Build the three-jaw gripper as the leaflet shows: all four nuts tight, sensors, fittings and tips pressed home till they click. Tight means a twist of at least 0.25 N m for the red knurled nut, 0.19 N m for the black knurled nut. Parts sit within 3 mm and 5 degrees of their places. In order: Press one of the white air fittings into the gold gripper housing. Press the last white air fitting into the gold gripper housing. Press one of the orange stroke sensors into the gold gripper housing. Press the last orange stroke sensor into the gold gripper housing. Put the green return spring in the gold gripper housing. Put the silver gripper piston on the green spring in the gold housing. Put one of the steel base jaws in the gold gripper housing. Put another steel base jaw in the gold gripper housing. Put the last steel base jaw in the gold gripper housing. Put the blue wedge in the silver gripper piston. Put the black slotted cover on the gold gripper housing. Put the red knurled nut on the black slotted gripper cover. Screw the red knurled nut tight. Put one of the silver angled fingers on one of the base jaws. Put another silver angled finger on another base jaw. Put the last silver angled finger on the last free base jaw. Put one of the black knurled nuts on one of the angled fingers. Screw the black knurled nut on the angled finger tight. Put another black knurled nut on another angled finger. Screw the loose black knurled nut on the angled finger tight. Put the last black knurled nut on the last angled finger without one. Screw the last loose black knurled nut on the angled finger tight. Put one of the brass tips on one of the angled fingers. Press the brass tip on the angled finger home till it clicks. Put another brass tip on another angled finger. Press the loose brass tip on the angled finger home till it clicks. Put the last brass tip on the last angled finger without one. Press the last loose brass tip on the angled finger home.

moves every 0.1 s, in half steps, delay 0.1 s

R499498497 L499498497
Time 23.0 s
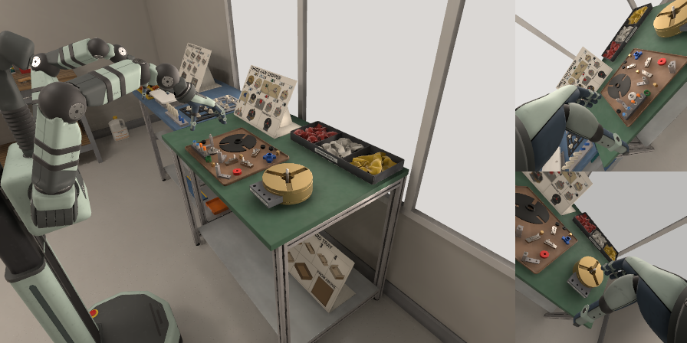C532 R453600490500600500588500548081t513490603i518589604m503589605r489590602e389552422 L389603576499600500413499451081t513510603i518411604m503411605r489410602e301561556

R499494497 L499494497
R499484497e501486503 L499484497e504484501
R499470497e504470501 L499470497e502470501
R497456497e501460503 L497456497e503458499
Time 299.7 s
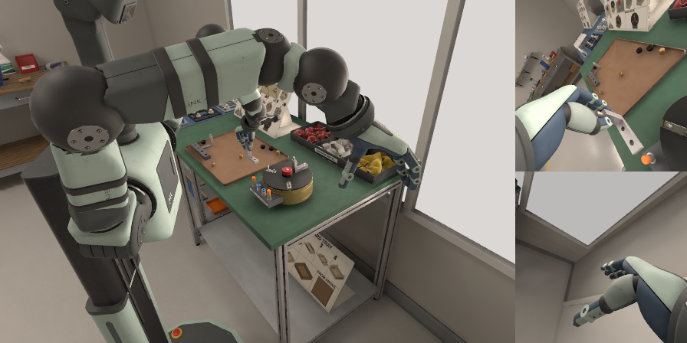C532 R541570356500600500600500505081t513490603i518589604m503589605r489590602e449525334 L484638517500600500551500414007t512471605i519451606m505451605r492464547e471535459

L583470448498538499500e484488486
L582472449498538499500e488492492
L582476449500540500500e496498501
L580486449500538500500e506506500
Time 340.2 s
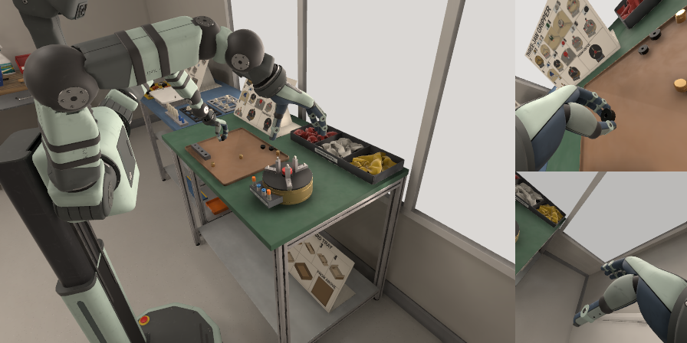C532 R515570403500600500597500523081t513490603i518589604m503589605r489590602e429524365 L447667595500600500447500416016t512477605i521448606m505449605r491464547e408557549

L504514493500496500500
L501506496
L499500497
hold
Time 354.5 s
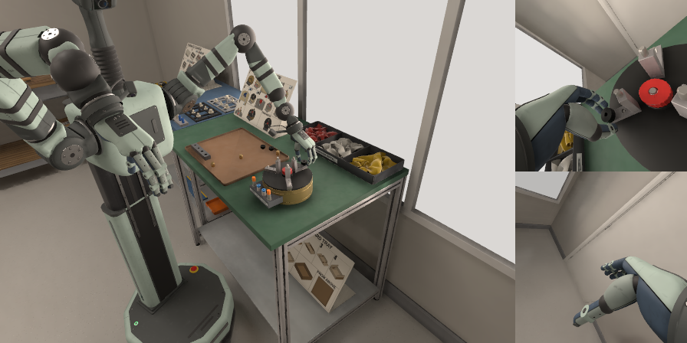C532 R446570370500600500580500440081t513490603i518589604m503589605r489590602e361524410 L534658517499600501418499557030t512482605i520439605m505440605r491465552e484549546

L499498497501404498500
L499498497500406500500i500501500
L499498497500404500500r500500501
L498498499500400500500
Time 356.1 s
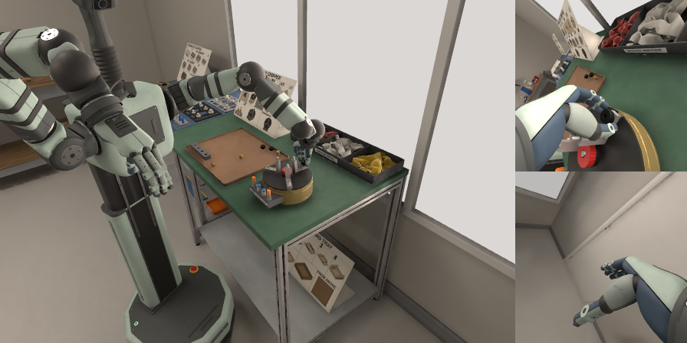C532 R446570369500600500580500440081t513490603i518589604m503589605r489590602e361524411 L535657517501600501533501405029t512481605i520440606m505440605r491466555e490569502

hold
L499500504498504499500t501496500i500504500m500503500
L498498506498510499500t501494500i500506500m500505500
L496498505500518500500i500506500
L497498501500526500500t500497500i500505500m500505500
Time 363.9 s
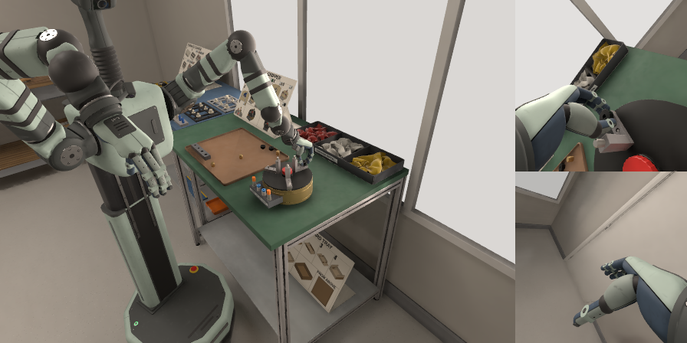C532 R446570369500600500580500440081t513490603i518589604m503589605r489590602e361524411 L534658516499600500410500456015t515475604i520448605m506446605r491466551e484548518

L500498506501594498500
L502498507500594500500t498479492m499509496r500499498
L504498508498596499500
L504498508498602499500
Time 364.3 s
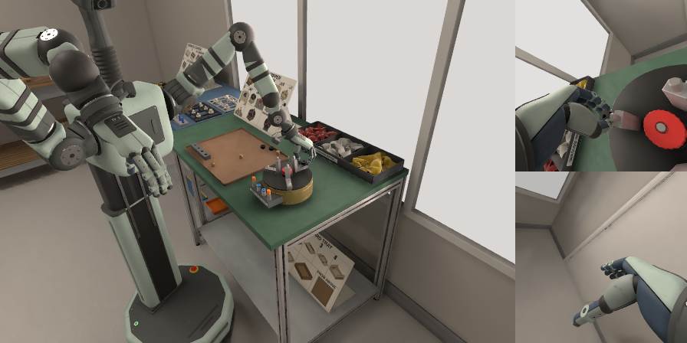C532 R446570369500600500580500440081t513490603i518589604m503589605r489590602e361524410 L534658516499600500406499535015t515475604i520448605m505446605r491465549e484548543

L504498506501608498500t497480492i499509497r500499498
L504498506501612498500
L504498506499612497500
L504498506499608497500
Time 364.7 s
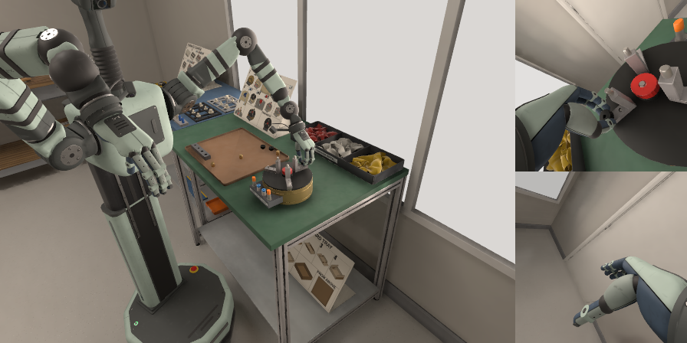C532 R446570370500600500580500440081t513490603i518589604m503589605r489590602e361524410 L534659517499600501451499587015t515475604i521448605m505446604r491464547e486553548

L505498504501604498500
L505498504501578498500
L503498503500542500500
L503498503500516500500
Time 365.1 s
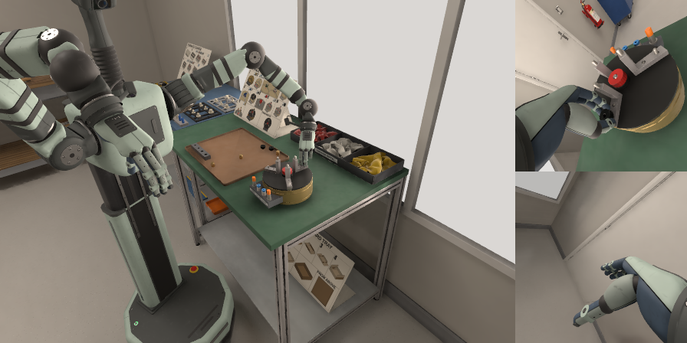C532 R446570369500600500580500440081t513490603i518589604m503589605r489590602e361524410 L534659517500600500521500598015t515474604i521448605m505445605r491464547e492565546

hold
L503498503501502498500
hold
L498500499500500500500t496481493m500511496
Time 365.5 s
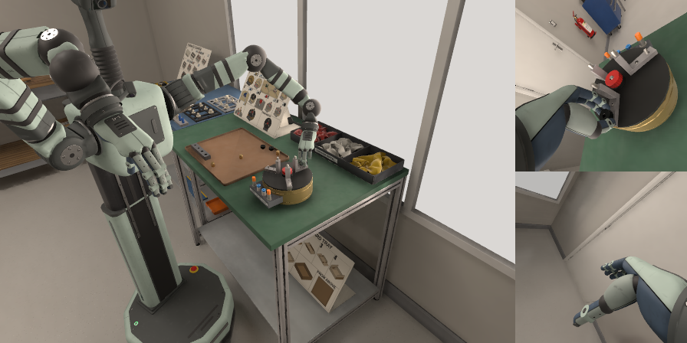C532 R446570370500600500580500440081t513490603i518589604m503589605r489590602e361524410 L534659517500600500528500596015t514474604i521448605m505445605r491464547e493566546

hold
hold
hold
L502498501
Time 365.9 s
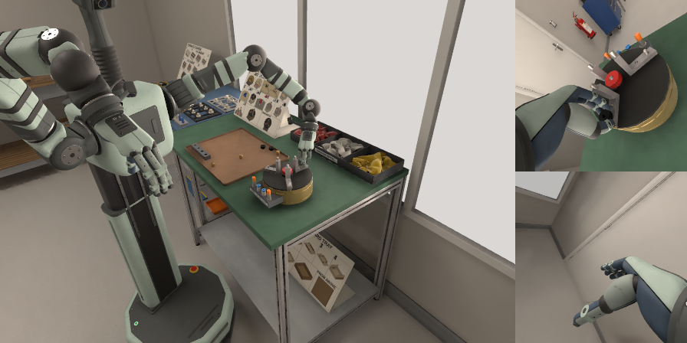C532 R446570370500600500580500440081t513490603i518589604m503589605r489590602e361524410 L534659517499600499528501596015t512474604i521449605m505445605r491464547e493566546

Lt499489497i499504499m500506498
L506498502503498499500t501500500i500499500m500501500
L506498502503492499500m500499500
L505498504501482498500t500501500
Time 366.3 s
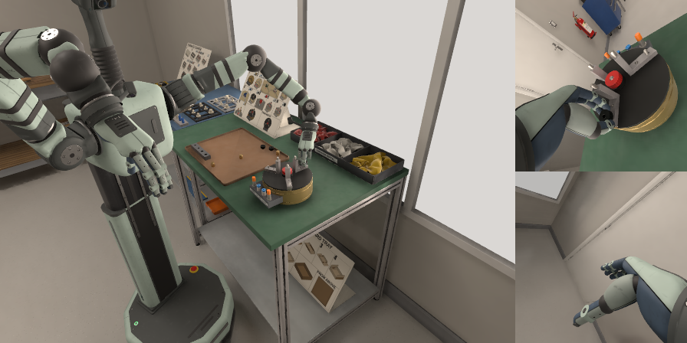C532 R446570370500600500580500440081t513490603i518589604m503589605r489590602e361524410 L534659517499600500528500596017t512475604i521448605m505444605r491464547e493566546

L503498503500466500500i499500500m500499500
L501500503500446500500t499501500i499500500
L501498503502424501500t499504500i500497500m500496500
L499498502502404501500t499504499i500498499m500497499
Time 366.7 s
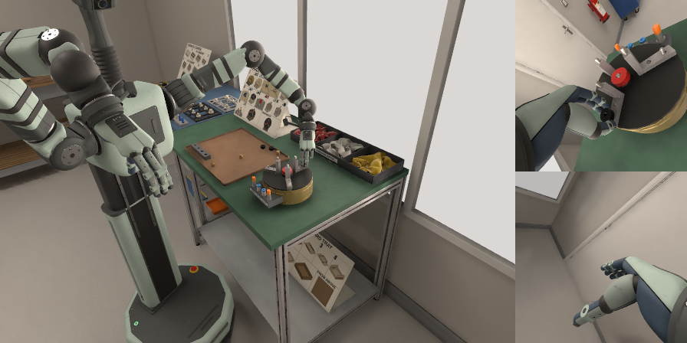C532 R446570369500600500580500440081t513490603i518589604m503589605r489590602e361524410 L535659517500600500503500600020t513477604i521445605m505442605r491464547e491562547

L499498502500392500500i500498499m500499500
L497498501500388500500t500502500i499498500m500501500r500501502
L497498501503392499500r500501504
L497498501503396499500r500501504
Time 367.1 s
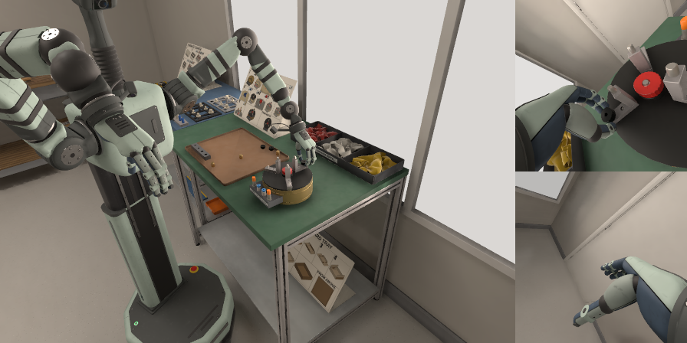C532 R446570370500600500580500440081t513490603i518589604m503589605r489590602e361524410 L535659517499600500432499573026t512480603i521442605m505440605r491464547e485551547

L498498499500402500500i499499500r500501505
L499498497500404500500r500501505
L498498499502406501500m500499500
L498498499502402501500
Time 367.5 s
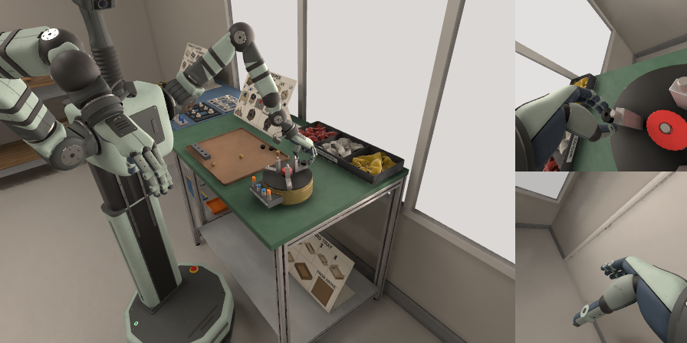C532 R446570369500600500580500440081t513490603i518589604m503589605r489590602e361524410 L535658517499600500400499497028t512481604i520441605m505441605r491466554e484546527

L499500497501398498500r500500501
L499500497501394498500
L498500499502388501500
L498500499501386503500
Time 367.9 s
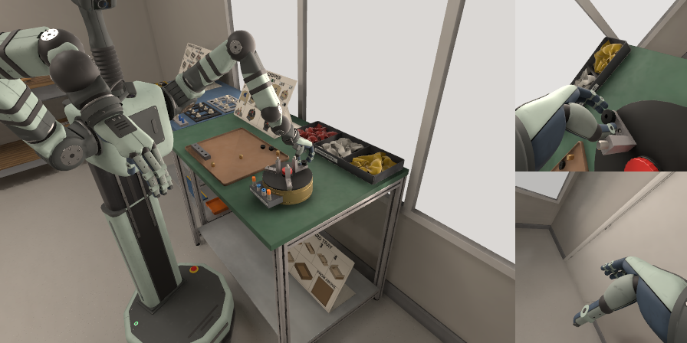C532 R446570369500600500580500440081t513490603i518589604m503589605r489590602e361524411 L535658517500600500423500436028t512481604i520441605m505440605r491466555e484550513

L498500499499388502500t501500500
L498500499500392500500
L498500499500400500500
L496500499499430502500
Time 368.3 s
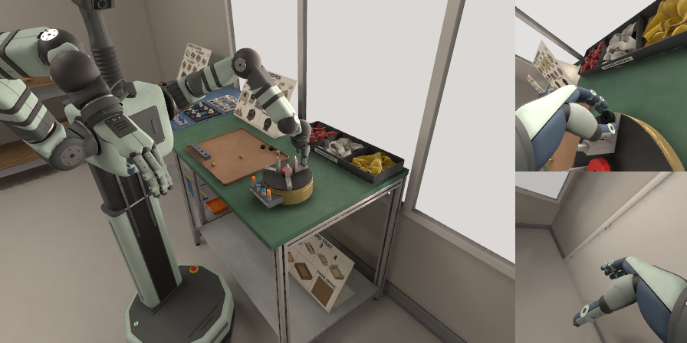C532 R446570369500600500580500440081t513490603i518589604m503589605r489590602e361524411 L535658517500600501497501400029t512481604i520441605m505440605r491466555e488562505

L496500501499462502500
L497500501500484500500
hold
hold
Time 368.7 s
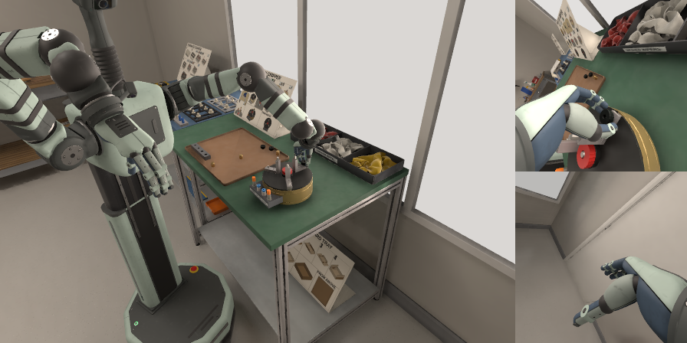C532 R446570369500600500580500440081t513490603i518589604m503589605r489590602e361524411 L535658517500600501533501405029t513481604i520441605m505440605r491466555e490570503

hold
L497498503498504499500m500501500
L495498503499510497500t500496500i500503500m500505500
L495498503501518498500i500504500
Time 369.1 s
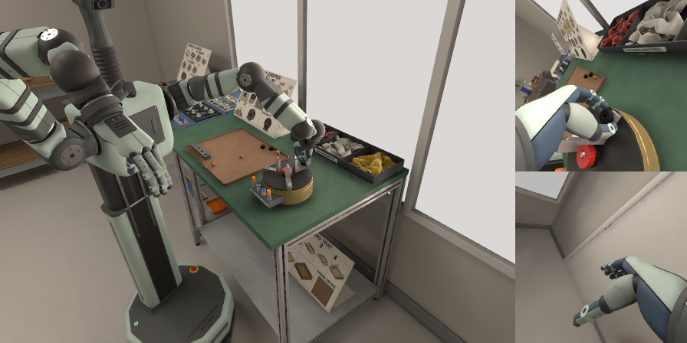C532 R446570369500600500580500440081t513490603i518589604m503589605r489590602e361524411 L535658517500600500531500405028t513481604i520441605m505440605r491466555e490568504

L497498503500526500500t500496500m500505500
L497498501500542500500t500501500i500504500m500505500
L497498501500560500500i500504500
L497498501500584500500i500504500m500501500
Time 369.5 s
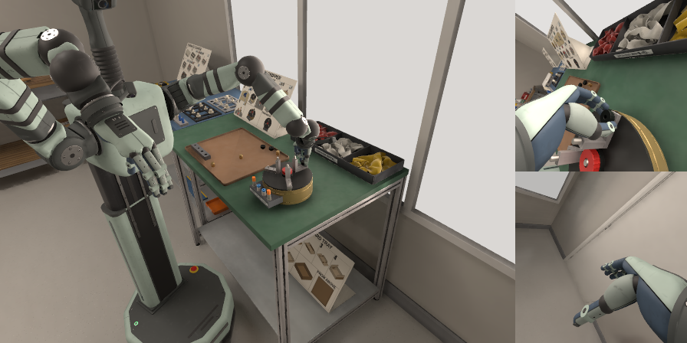C532 R446570369500600500580500440081t513490603i518589604m503589605r489590602e361524411 L535658517500600500511500401021t513479604i520445605m505446605r491466555e489564505

L499498502501602498500t500490498i500502499m500503498
L497498501501608498500t501480495i499505498m500507497r500500498
L497498501500610500500t502473491i499509497m499511495
L499498502498612499500t502476491i498510496r500500497
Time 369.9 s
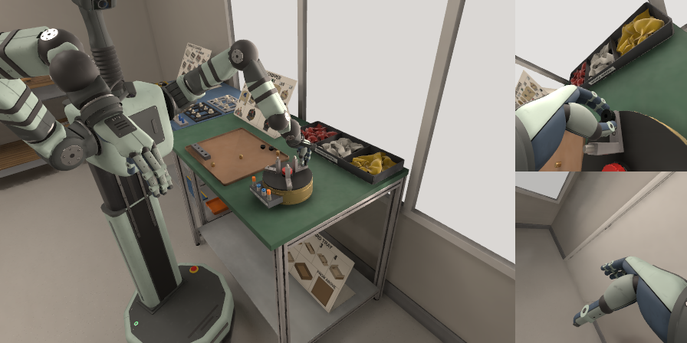C532 R446570369500600500580500440081t513490603i518589604m503589605r489590602e361524411 L534658517500600501443500418018t513478604i520446605m505448605r491466555e485553510

L501498503499610497500i498513496m499512495
L501498504499602497500t501478492r500500498e502484602
L501498504501596498500r500500498
L501498503500594500500t500478492i499514495r500500498
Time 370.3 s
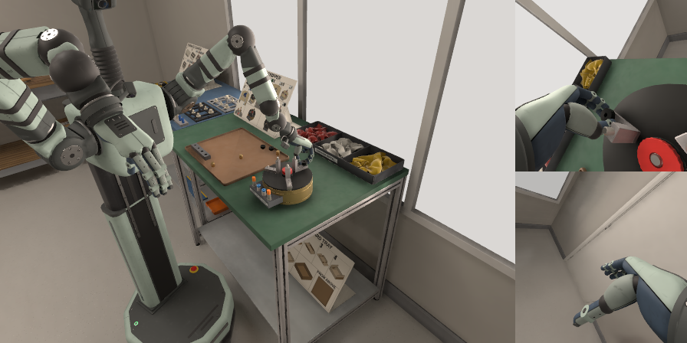C532 R446570369500600500580500440081t513490603i518589604m503589605r489590602e361524410 L534658517500600500400500494016t514476604i519446605m505449605r491466552e484546532

L499498502500594500500
L499498502498598499500t499480493i499512496m500510496r500499498
L499498502500604500500m500509496r500499498
L501498503501610498500t499481493
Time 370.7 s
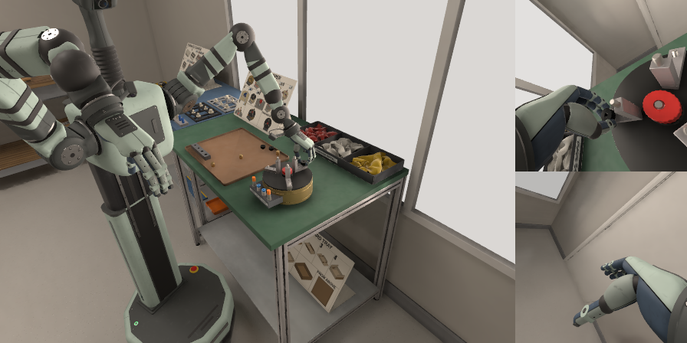C532 R446570370500600500580500440081t513490603i518589604m503589605r489590602e361524410 L534659517500600500416500554016t514476604i520446605m505449605r491466550e484548545

L501498504501612498500t500482494i498511496r500499498
L499498504500610500500
L499498504500606500500t500483494m500508496r500499499
L499498504502590501500
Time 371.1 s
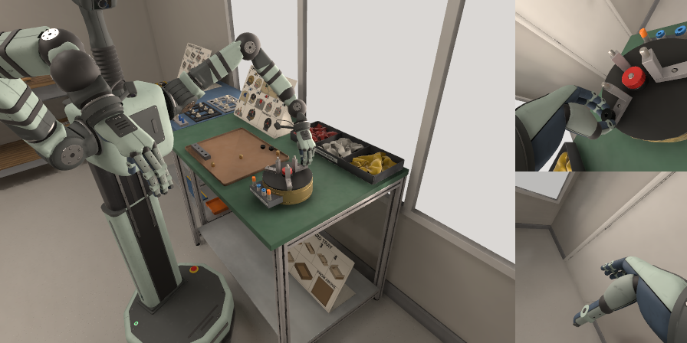C532 R446570370500600500580500440081t513490603i518589604m503589605r489590602e361524410 L534659517501600500482500598016t513476604i520446605m505449605r491465547e489558548

L498498506502558501500t500482494
L498498506502526501500t500481493i498512496m500510496
L496498505502508501500t500480493
hold
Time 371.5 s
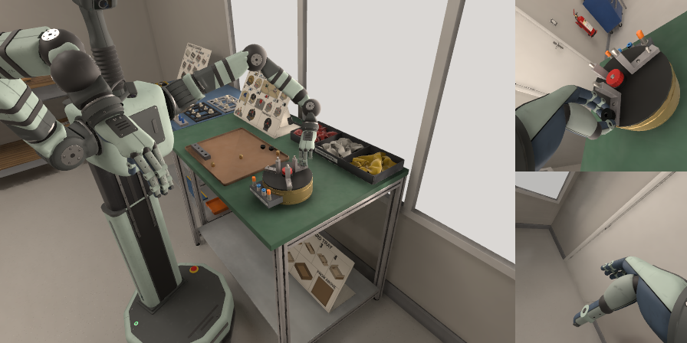C532 R446570369500600500580500440081t513490603i518589604m503589605r489590602e361524410 L534659517501600499528500596016t513476604i520446605m505448605r491464547e493566546

hold
L498498506502500501500
Lt501488497i499507498m500507498
Lt500498500i500501500m500501500
L499498504502494501500t500501500i500499500m500499500
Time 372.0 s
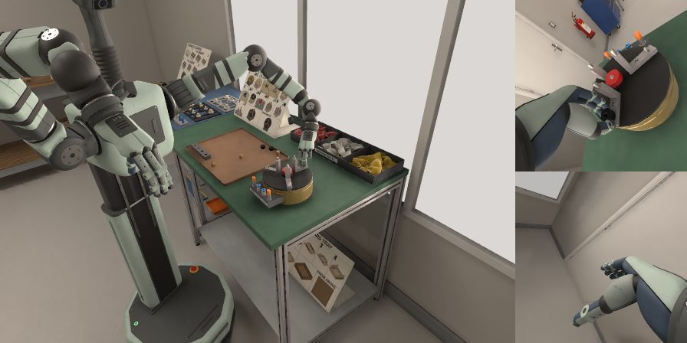C532 R446570369500600500580500440081t513490603i518589604m503589605r489590602e361524410 L534658517501600499529500596016t512476604i520446605m505448605r491464547e493566546

L498500506502484501500
L498500506502470501500t500501499i500499499m500500499
L497500503502450501500m500500499
L499498502500428500500t500504500i500497500m500497499
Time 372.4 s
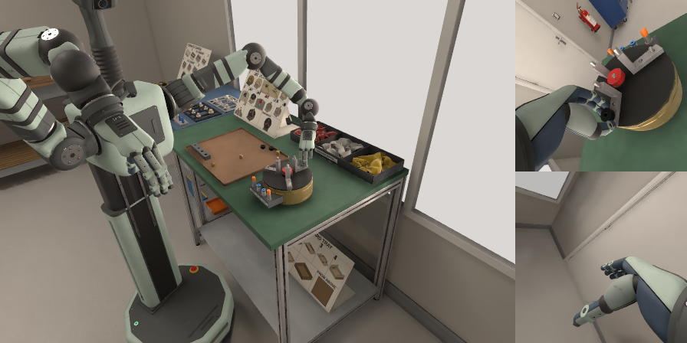C532 R446570370500600500580500440081t513490603i518589604m503589605r489590602e361524410 L534658517501600500517500598020t512477604i521444605m505445606r491464547e492564546

L499498502499408502500i499496500e473454518
L497498501499394502500i499496500
L496498501500390500500t500501500
L498496499501392498500i500501500m500498500r500501503
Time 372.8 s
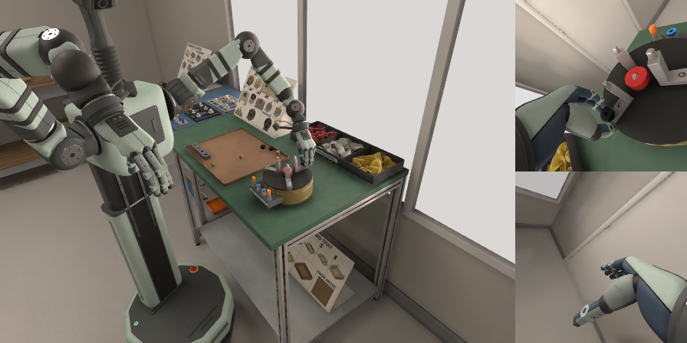C532 R446570370500600500580500440081t513490603i518589604m503589605r489590602e361524410 L534659517499600500453500588027t512480604i520440605m505442605r491464547e486554549

L499496497501394498500r500502505
L499498497500400500500r500502506
L498498499500404500500r500501505
L498498499500408500500t500501501r500500504
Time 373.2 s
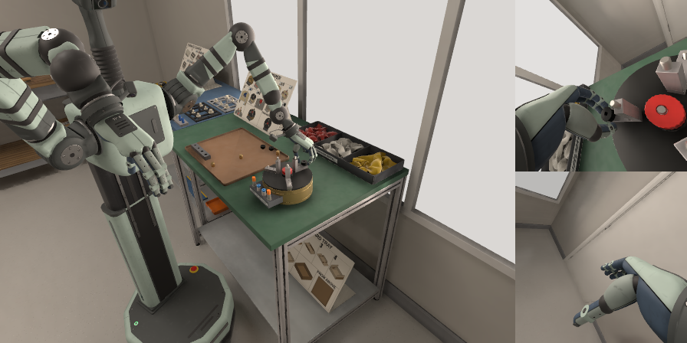C532 R446570370500600500580500440081t513490603i518589604m503589605r489590602e361524410 L534659518500600500404500527027t512480604i520441605m505441605r491466551e484547540

L499498497500406500500
L501498498500402500500
L501500498500396500500
L498500499502392501500i500499501
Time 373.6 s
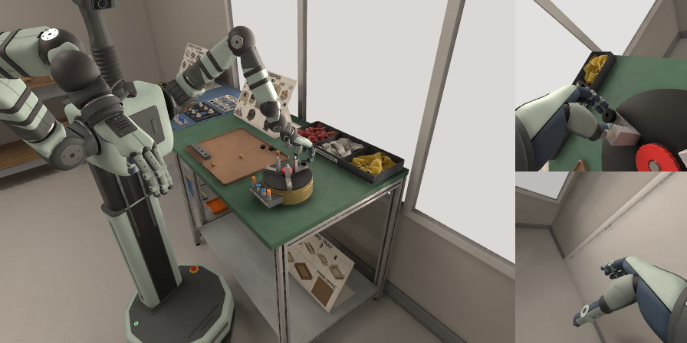C532 R446570369500600500580500440081t513490603i518589604m503589605r489590602e361524410 L535658518500600500414500450028t512481605i520441605m505440605r491466555e485549516

L498500499502388501500
L498500499499388502500
L496500499497390501500
L496502499497394501500
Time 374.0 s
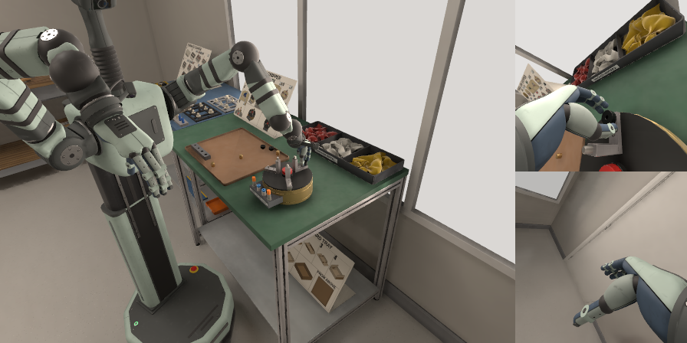C532 R446570369500600500580500440081t513490603i518589604m503589605r489590602e361524410 L535658517501600500480500402029t512482605i520440606m505440605r491466555e488560507

L498502499500418500500
L498500499500452500500
L496498501500480500500
L495498503500494500500
